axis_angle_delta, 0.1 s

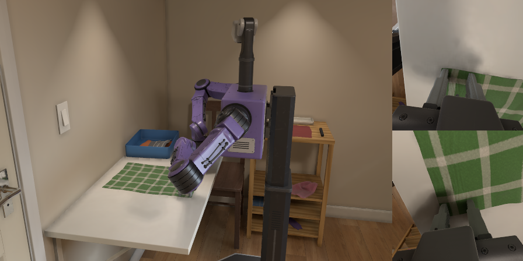R 275 -106 794, 0 0 -100, 100 0 0, 33. L 277 161 794, 0 0 -100, 100 0 0, 34. Base. Camera -71 1509 1526, 21 -93 -31, -98 -22 0

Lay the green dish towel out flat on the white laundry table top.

right position: -0.7 -0.1 -0.3; rotation: -0.73 -0.68 -0.09 0.1; gripper: 3.8
left position: -0.7 0.0 -0.2; gripper: 3.8
base: 0.0 0.0 0.0
